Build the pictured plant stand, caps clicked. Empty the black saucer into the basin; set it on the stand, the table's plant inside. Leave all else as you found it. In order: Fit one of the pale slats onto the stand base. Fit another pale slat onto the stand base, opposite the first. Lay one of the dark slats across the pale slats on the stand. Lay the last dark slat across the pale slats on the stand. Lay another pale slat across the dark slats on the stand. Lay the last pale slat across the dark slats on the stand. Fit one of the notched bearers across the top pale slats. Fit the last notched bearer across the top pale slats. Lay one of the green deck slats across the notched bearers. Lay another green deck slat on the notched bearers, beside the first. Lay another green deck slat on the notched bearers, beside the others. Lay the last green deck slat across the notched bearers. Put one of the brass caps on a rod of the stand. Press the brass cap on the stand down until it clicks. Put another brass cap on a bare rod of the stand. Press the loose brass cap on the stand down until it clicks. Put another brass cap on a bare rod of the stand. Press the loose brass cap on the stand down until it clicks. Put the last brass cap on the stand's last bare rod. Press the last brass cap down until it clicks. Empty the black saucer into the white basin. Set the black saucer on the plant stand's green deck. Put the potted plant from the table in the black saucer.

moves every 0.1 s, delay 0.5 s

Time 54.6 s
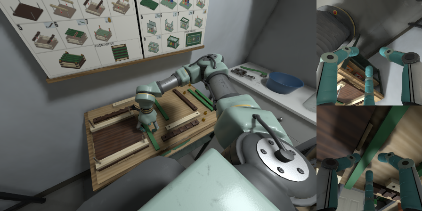C545 R486636338500600500588500547042t500471647i525514647m475514647e551555355 L377604230500600500405500470049t500533647i528483646m472484647e371550159 E466546

R515499507
R515499507t500501500
R511498504
R506497502
R501492500
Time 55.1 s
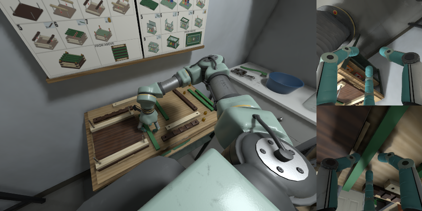C545 R487637340500600500588500547042t500470647i525514647m475514647e552556355 L377604230500600500405501470049t500533647i528483646m472484647e371550159 E466546

R499487499
R499483498
R499483498
R500487498
hold
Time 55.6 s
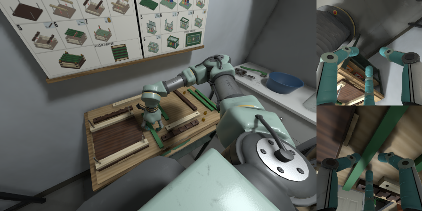C545 R491637342500600500588500547042t500471647i525514647m475514647e557555354 L377604230500600500405500470049t500533647i528483646m472484647e371550159 E466546

hold
hold
hold
R507498507t500496500i504502500m496502500
R515498516
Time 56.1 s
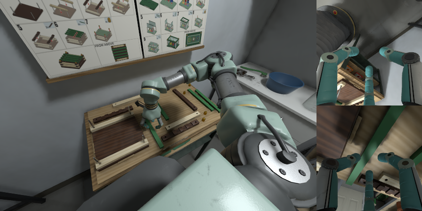C545 R491631341500600500588500547042t500471647i525514647m475514647e557552354 L377604230500600500405500470049t500533647i528483646m472484647e371550159 E466546

R527497529
R536497539500499500500
R543497546
R546497549
R546496549501499500500
R546496550501498500500
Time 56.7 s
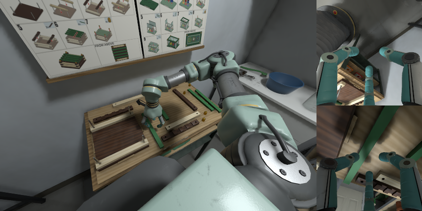C545 R493631344500600500588500547048t500468647i528516647m472516647e559551354 L377604230500600500405501470049t500533647i528483646m472484647e371550159 E466546

R545496549
R545496550
R545496549e512497494
R546497550501499500500e508497496
R546496549
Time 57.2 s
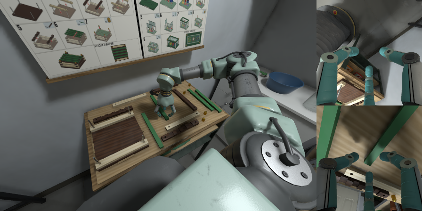C545 R510630364500600500588500548050t500467647i529516647m471516647e574550349 L377604230500600500405500470049t500533647i528483646m472484647e371550159 E466546

R545496549501498500500
R544496548
R542498545
R532503534500499499500
R520508521
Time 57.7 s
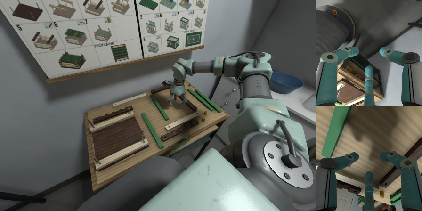C545 R529629385500600500587500549050t500467647i529516647m471516647e583549345 L377604230500600500405500470049t500533647i528483646m472484647e371550159 E466546

R509508509
hold
hold
hold
hold
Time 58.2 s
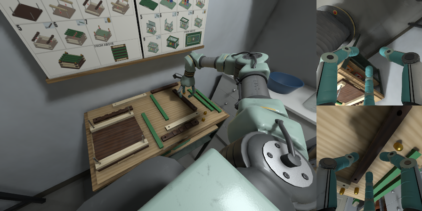C545 R545629403500600500586500551050t500467647i529516647m471516647e582550345 L377604230500600500405500470049t500533647i528483646m472484647e371550159 E466546

R501499499
R501504499
R501512497
R501519497501500501500
R500522497
R500519498
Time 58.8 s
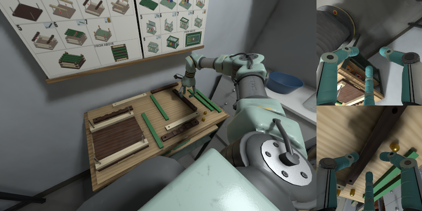C545 R547631405500600500586500551050t500467647i529516647m471516647e580551346 L377604230500600500405500470049t500533647i528483646m472484647e371550159 E466546

R500511499
hold
hold
hold
hold
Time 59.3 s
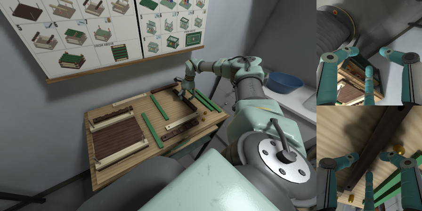C545 R547637404500600500586500551050t500467647i529516647m471516647e580554346 L377604230500600500405500470049t500533647i528483646m472484647e371550159 E466546

hold
R501498498
hold
R500498498
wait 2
R500499499t500509500i492496500m507496500
Rt500503499i496498499m503498499
Rt500511497i486492495m513493496
